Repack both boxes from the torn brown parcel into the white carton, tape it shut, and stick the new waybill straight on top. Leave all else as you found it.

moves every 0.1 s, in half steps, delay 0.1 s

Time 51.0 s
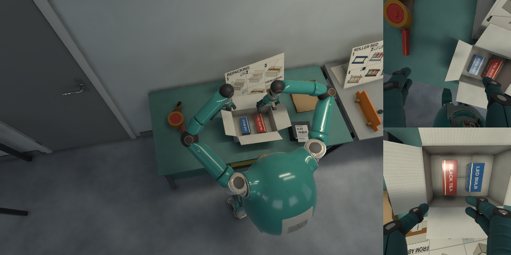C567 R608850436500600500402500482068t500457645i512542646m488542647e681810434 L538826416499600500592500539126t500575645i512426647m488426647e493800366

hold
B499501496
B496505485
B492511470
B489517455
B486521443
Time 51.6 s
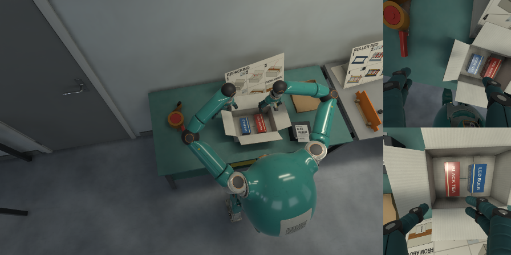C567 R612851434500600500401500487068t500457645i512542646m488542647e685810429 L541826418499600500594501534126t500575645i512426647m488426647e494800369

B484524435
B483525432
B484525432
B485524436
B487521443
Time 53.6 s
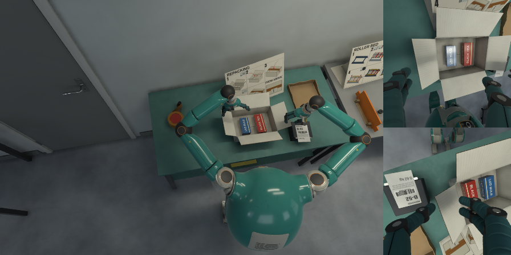C567 R643849412477597499403477510042t500470645i512529646m488529646e713814367 L556832421532595503595468503126t500575645i512426647m488426647e482809380

R514496524504482526500t500502500i500498500m500498500 L454524511501492464500
R514496524502482526500t500495501i500502501m500503501 L454524511501492464500
R514496522502482526500 L454522509501492466500
R514498520502484524500i500503501 L458522509500492468500
R510498516502488516500 L468516507502494476500
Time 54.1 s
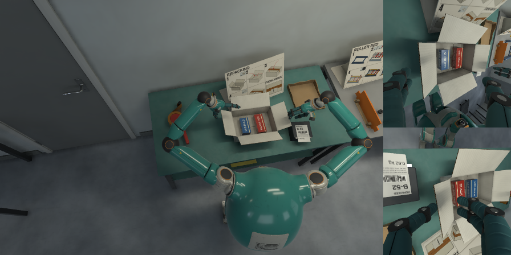C567 R647848418454588495412453493037t500472645i512527646m488526647e716819364 L544838424560579508579439509126t500575645i512426647m488426647e466815363

R506498510500492510500 L480510506502496484500
L490504504500498492500
hold
L500502500
hold
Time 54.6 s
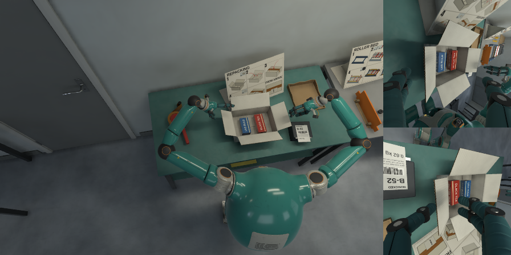C567 R648847420446584491417446487039t500471645i512528647m488527647e716822364 L539840425570571511570429511126t500575645i512426647m488426647e462816355

hold
hold
R498524494500502500500 L514524504
R496552488e516508478 L530548508500502500500
R490570486500504500500e516514478 L542560513500504500500
R482570486 L548558513
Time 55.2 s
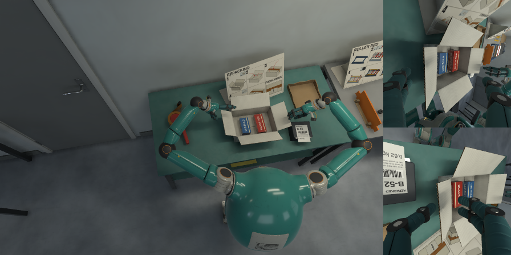C567 R647855418446584492417446488040t500471645i512528647m488528647e718823362 L543847426570571510570429510126t500575645i512426647m488426647e463818357

R470556490 L550544509
R458534493500502500500 L552520507
R446496493500502498500 L558488507500500506500
R442466491502500494500 L562464507498500514500
R436456491502500492500 L570462509498500518500
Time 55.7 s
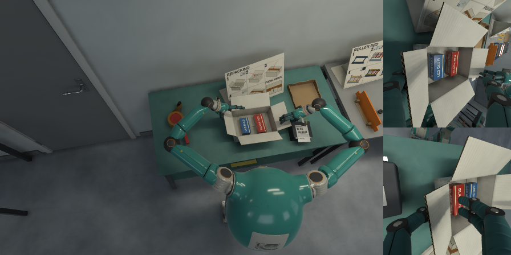C567 R636863416447585493416447490040t500470645i512528647m488528647e717827364 L558853429568573509572432509126t500575645i512426646m488426646e468824367

R428464491500500490500 L576476509498500520500
R422482489500500490500t500502500 L580492509498500520500
R420498489502500490500t500503500e449488549 L580508509498500520500e573486559
R424518491502500488500t500504500e447494545 L576524507498500518500i500503501m500503501e571486553
R430534491502500490500t500505500e449504541 L570538507498500518500i500504502m500504502e569498545
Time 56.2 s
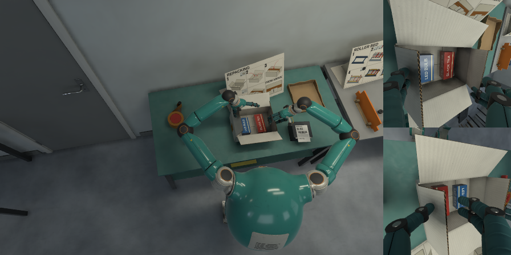C567 R617858413456590495411456489043t500468646i512528647m488528647e705823376 L578850432553585507584447511126t500575645i512423645m488423645e486820385

R442550493500500490500t500506499 L562554507498500518500i500505502m500505502
R454562495500500490500t500506499 L552562507498500516500
R470562498500500492500t500505499 L536560505500500514500i500507503m500507503
R484554498500500494500t500503500 L522550502500500510500i500507503
R494532500 L510532500i500507502m500505502
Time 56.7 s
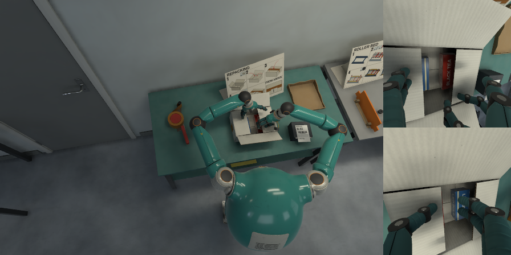C567 R605871412466594495407465488037t500474645i512528647m488528647e693827385 L591864433538592505592462512126t500575645i512425646m488426647e503821395

Rt500499501 Li500505502
Lm500499499
Rt500497501 Li500499500m500498499
R502500500502500498500t500496501 L500504502500500500500i500497499m500497499
R506484498504500492500t500495501 L500508502498500506500
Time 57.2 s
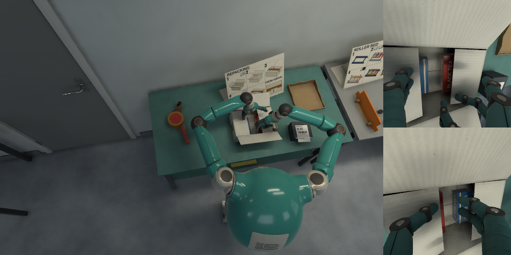C567 R604874412466594496407466488035t500475645i512528647m488528647e692828386 L592866433537593505592463512126t500575646i512430648m488428647e505822396

R510462496504500484500 L500512500498500512500i500496498
R514442492506500474500t500495500 L500516500498500520500m500498499
R516430486508500468500t500495500 L502520498496500526500i500495498
R520428470509500466500e472426504 L502520500496500528500
R521434452508500470500t500500499 L502522500498500528500
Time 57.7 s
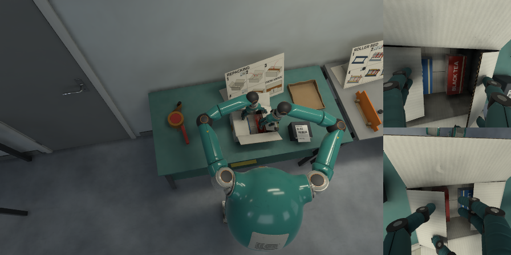C567 R608860409487599502402487487041t500469646i512528647m488528647e688818388 L592870433520598502597480513126t500576645i512427647m488426647e512820399

R519458428504500480500t500502500 L502526498498500528500i500497499
R515484408502500490500 L502530498496500524500
R514496400 L502534500498502514500
R512504402 L500534498498502506500m500501500
R507526422e510498494 L498524498t500499501
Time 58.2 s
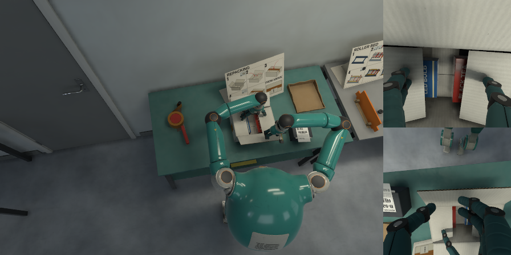C567 R613852387499600507401500486040t500471646i512528647m488528647e687806385 L592876433501600501599499513126t500576645i512424646m488425646e524819401

R505548448e506510500 Lt500497501i500501500
R502564476 Li500502501
R500566500 L500508498500500502500t500495501i500503501
R496534524502500500500 Lt500496502i500504502
R493496542506500502500 Li500505502
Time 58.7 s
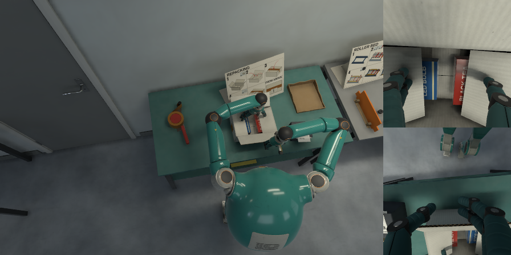C567 R614866378499600506401500486040t500471646i512528647m488528647e689811386 L593877433500600501599500513126t500576645i512423645m488426646e525820401

R491470556514500502500 Lt500496502i500505502
R491460566520502502500 L498508500i500505502
R491464572522502502500 Li500505502
R491474576524500502500 Li500505502
R491488578524500504500
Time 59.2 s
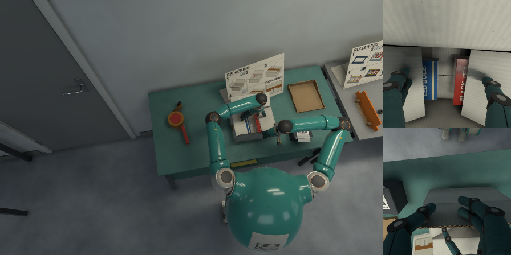C567 R612858395497598521401500487040t500471646i512528647m488528647e688809386 L592877433500600501599500513126t500575646i512424646m488426646e525820401

R489504578524502504500e500504502 Li500505502
R491526570524502504500 Li500504502
R493540560522500502500m500501500
R495550544520500502500 Li500504501
R498554526518502502500
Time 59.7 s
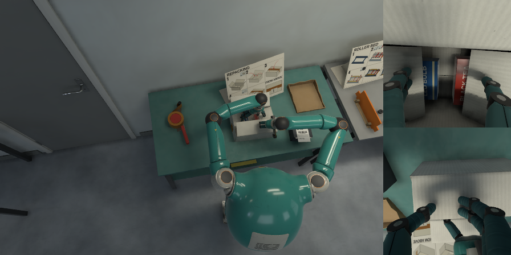C567 R609863414494591541401500486040t500471646i512528647m488527646e687812387 L592877433500600501599500513126t500574646i512427647m488426646e525820401

R498548512514500502500 Lt500499500
R500540506508500500500 Li500502500
R502524502 Li500501500
R504516500500502498500
Ri500503502 Li500499500m500499500
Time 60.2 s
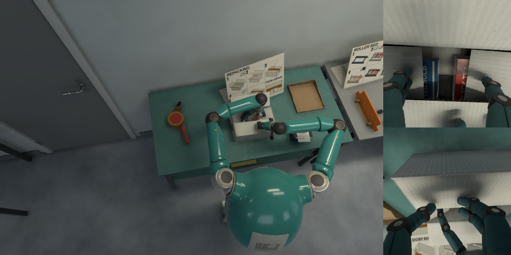C567 R609870416492586550401499486039t500471646i512526645m488528647e688818387 L592877433500600501599500513126t500574646i512429647m488427646e525820401

Lt500500501
Ri500504503 L500502500t500495500i500504500m500505500
R504512500 L492476502498492500500t500488500i500511500m500512501
R504510500 L484446504498484500500t500489499m500512500
Ri500505503 L478422510498476502500t500490499i500510499m500511499
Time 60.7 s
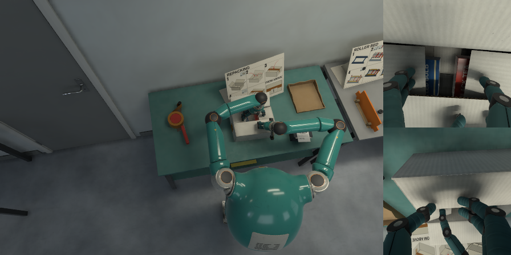C567 R609870416492586550401499487040t500471646i512527645m488528647e688818387 L591873433500600500599500517114t500567646i512436647m488434647e524819401

Ri500505503 L474412512496468502500t500493499i500510499m500510499
L474424520496460502500t500494500i500510499m500512500
L476446528496454502500t500494500i500512500m500513500
Ri500506503 L475466534494448504500t500493500i500506500m500511500
L475478538494444504500t500492500i500506500m500505500
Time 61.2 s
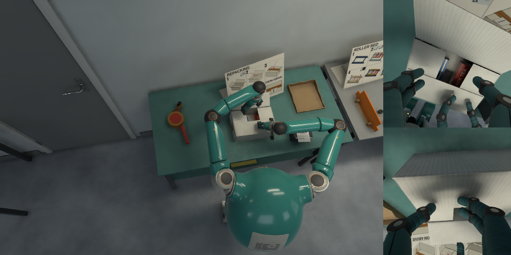C567 R609870416492586550401499487040t500471646i512527646m488528647e688818387 L584854437499600497586503551087t500556645i512452646m488452646e523809399

L475486540496442504500t500492500i500504500m500503500
R502514502i500507503 L475490542496440504500t500497500i500501500
L475496544494440506500t500493501i500509500m500510500
L475498544494440506500t500499500i500502500m500501500
Ri500508503 L475498544496438504500t500497500
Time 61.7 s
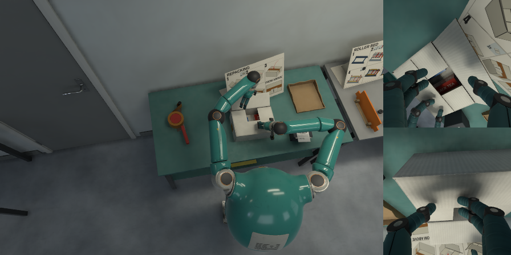C567 R609870416492586550401499487040t500471646i512527646m488528647e688818387 L577851448498600490545509589070t500546646i512458646m488460646e528807400

L475498544496438504500t500498500
Ri500508503 L475504542496442504500t500498500
Ri500509503 L479514536496448504500i500499500
L486538522498464504500
L492560508498480502500
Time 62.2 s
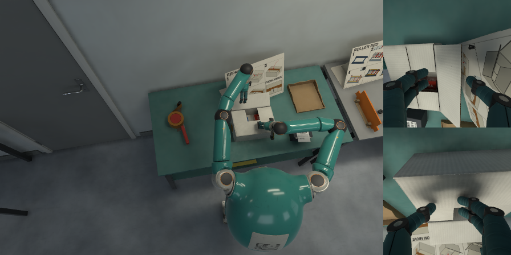C567 R609870416492586550401499486040t500471646i512527647m488528647e688818387 L571852457502599486493514599069t500544646i512458646m488457646e537808400

L496566492500490500500
Ri500509503 L502556478
L505514458500500500500
Ri500510503 L507474440496500500500e446476489
L509460428
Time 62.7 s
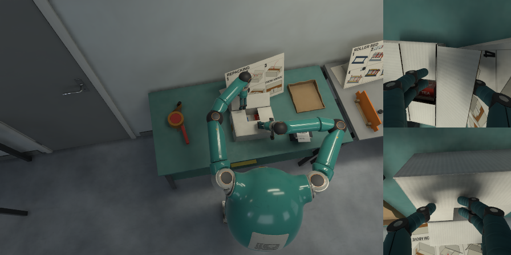C567 R609870416492586550401499486040t500471646i512527647m488528647e688818387 L571863451502599486487514598070t500545646i512457646m488457646e526814401

Ri500510502 L509470422496502500500
Ri500511502 L509484418494502498500
L509502418492500500500
L509526422492500500500t500495500
L509544432t500494500
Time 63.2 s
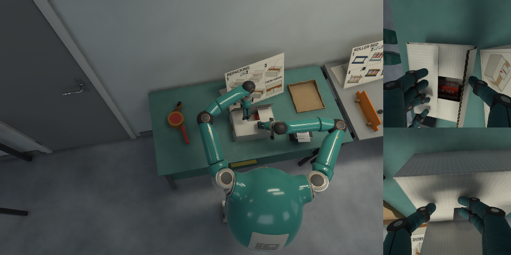C567 R609870416492586550401499486040t500471646i512528646m488528647e688818387 L574858429502599483487517598074t500548645i512457646m488457646e513809397

L507552450494500498500t500493500
L505554466492500498500t500490500
L502538484t500489500
Ri500511503 Lt500490500
L500508502
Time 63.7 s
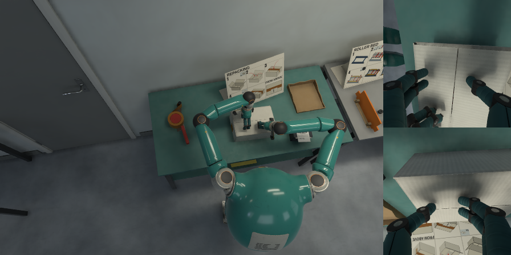C567 R609870416492586550401499487040t500471646i512528646m488528647e688818387 L576868420503598481487519597068t500543645i512457646m488457646e508814396

Lt500496500
R500508500t500496500i500516503m500504500 L500504504t500498500
R500486494t500495500i500517503m500505500 L498486508t500499500
R500456486i500518502 L498462512t500500501
R506424476e502446488 L496438518t500502501
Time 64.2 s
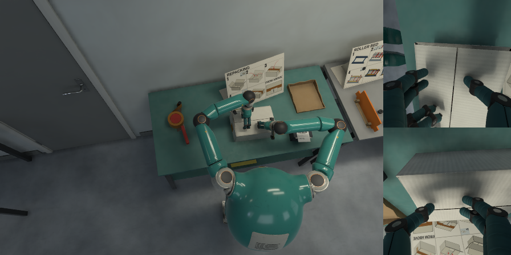C567 R609867416493587550401500487051t500467646i512539649m488531647e688817387 L575866420503598480487520597064t500539645i512457646m488457646e508813396

R516408472496500498500i500504499 L494426520t500503501
R540414477490502500500i500492498 L484422518502498496500t500503500
R566434481484506500500i500489498 L466428513506496492500t500503500
R586460487478506498500i500490499 L444444505510492488500
R598482492474508498500 L426464495514490484500
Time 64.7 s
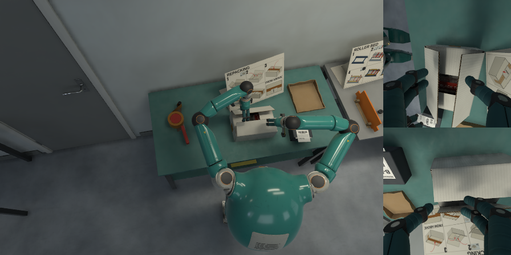C567 R620846410495590542401499490052t500466646i512537647m488533647e695805380 L570846424508598483486518597068t500543646i512457646m488457646e506805394

R602496496474508500500i500497500 L416484489514488480500
R604500498474508500500e561500437 L412496485514488478500
R606502498474508498500 L412500483516488478500
R604500498474508498500 L414500481516488478500
R602500496472508498500 L418502481514488480500
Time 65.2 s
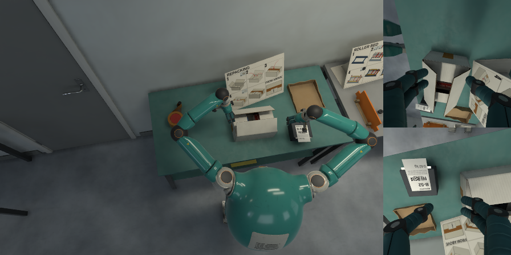C567 R649845408498598519400498497050t500466646i512534647m488533647e713805363 L547843421528596500477506597069t500543646i512457646m488457646e479806376

R598500498474508498500 L424502485514490482500
R580502499480508498500 L440502489510492484500
R558502499486506498500 L458502493506494490500
R530502498 L478500496504496496500
hold
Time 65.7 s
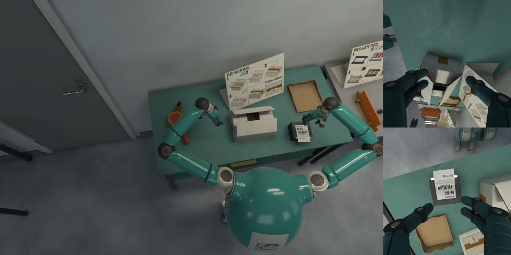C567 R670845407499600500400499504050t500466646i512533647m488533647e720807354 L531843417540591513470500595069t500543646i512457646m488457646e463806353

hold
hold
hold
R500500500
B500501501
B501503502
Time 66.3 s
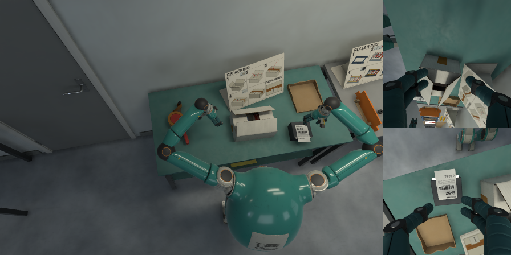C567 R671845407500600500400500504050t500466646i512533647m488533647e720807354 L531843417540591513469500595069t500543646i512457646m488457646e463806352

B501506504
L498502502 B500509506
B500511507
B501513508
B501515510
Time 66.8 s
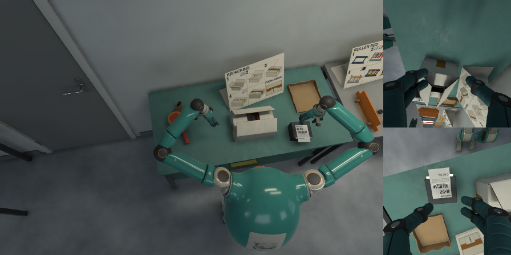C567 R664845409500600500400500502050t500466646i512533647m488533647e715807356 L524843416539591514467500595069t500543646i512457646m488457646e458806350

B501518511
B501520512
B501522514
B501524516
B501526517
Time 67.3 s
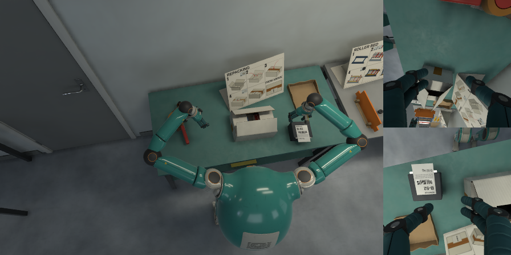C567 R648845413500600500400500497050t500466646i512533647m488533647e703807363 L508843414539591516463500593069t500543646i512457646m488457646e446806345

B501527517
B501529518
B502531520
B502533521
B501534521
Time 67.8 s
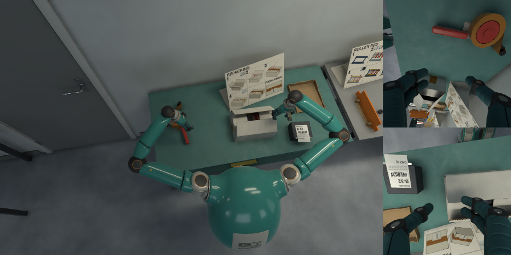C567 R624845418500600500400500490050t500466646i512533647m488533647e682807371 L484843409537591519456500590069t500543646i512457646m488457646e428806336

B501535522
B501536523
B502537524
B502538524
B501539525
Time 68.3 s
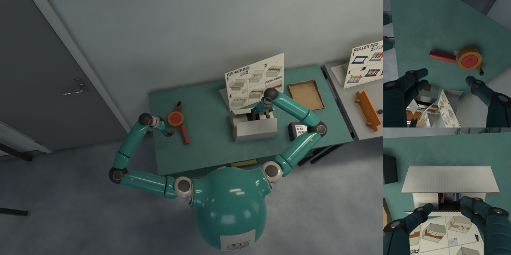C567 R593845421500600500402500481050t500466646i512533647m488533647e656807380 L455843400536591522449500586069t500543646i512457646m488457646e405806323

B501539525
B502539525
B502540525
B501540525
B501540525
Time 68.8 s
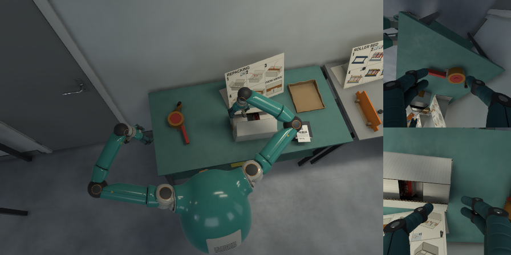C567 R560846422500600500404500472050t500466646i512533647m488533647e626807387 L424843388534591525441500580069t500543646i512457646m488457646e382806306

B502540525
B502539525
B501539525
B501538525
B501537524
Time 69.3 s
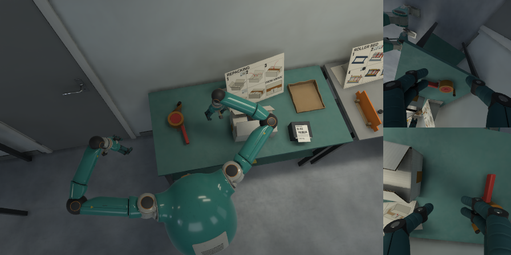C567 R526846420500600500407500463050t500466646i512533647m488533647e596807391 L394843373531591528433500574069t500543646i512457646m488457646e360806287

B502536523
B502535522
B502534521
B501532520
B501531520
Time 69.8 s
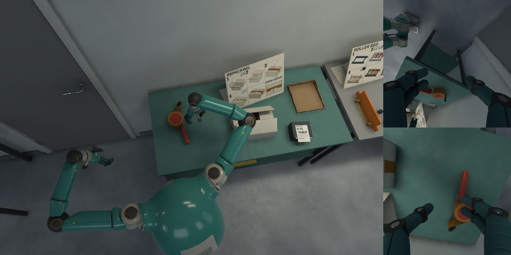C567 R496846415500600500411500455050t500466646i512533647m488533647e568807393 L369843357528591531427500568069t500543646i512457646m488457646e342806268

B501530519
B501528518
B501526516
B501524515
B501521514
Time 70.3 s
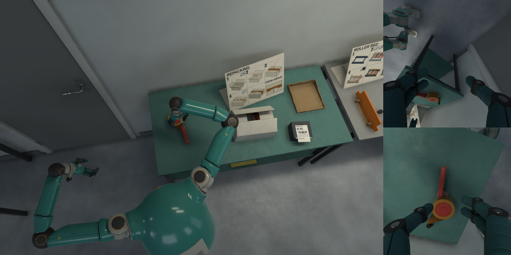C567 R473845409500600500414500449050t500466646i512533647m488533647e545807392 L350843342526591533423500563069t500543646i512457646m488457646e329806252

B501519513
B501518511
B501516510
B501513508
B501510507
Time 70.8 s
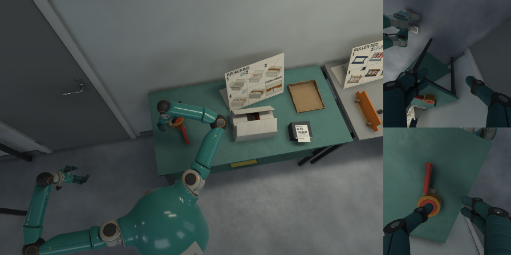C567 R458845404500600500416500445050t500466646i512533647m488533647e530807390 L338843332525591534420500560069t500543646i512457646m488457646e321806240

B500508505
B500506504
B500504502
hold
hold
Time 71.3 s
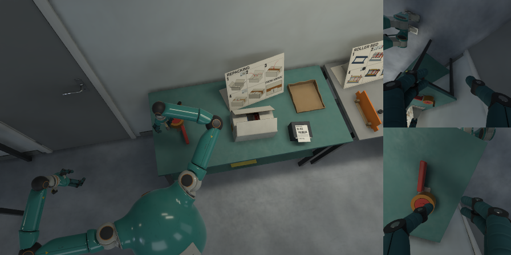C567 R453845403500600500417500444050t500466646i512533647m488533647e525807389 L334843329524591534419500559069t500543646i512457646m488457646e318806236

hold
hold
R496502504502500502500
R494506508504502504500
R492508514506504506500
